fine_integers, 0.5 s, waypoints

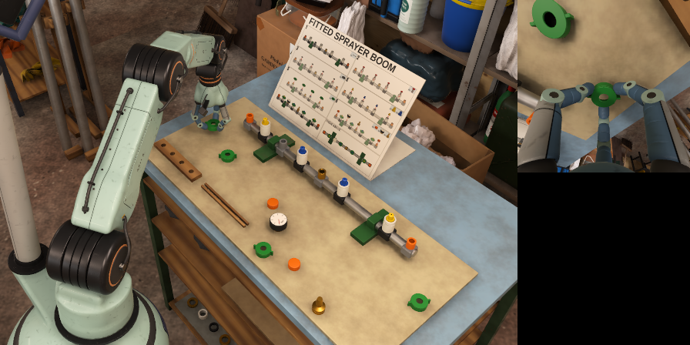R 512 350 49, 0 1 -100, -16 99 1, 33, tips 0 -24 146, 21 12 146, -21 12 146. Base. Camera -195 -682 1104, 46 54 -71, 76 -65 0
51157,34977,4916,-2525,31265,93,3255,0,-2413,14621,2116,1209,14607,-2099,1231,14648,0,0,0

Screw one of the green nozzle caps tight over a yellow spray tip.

55970,28281,10916,-12769,28712,60,1787,0,-1114,14121,615,308,13907,-497,227,13847,-1,29,0
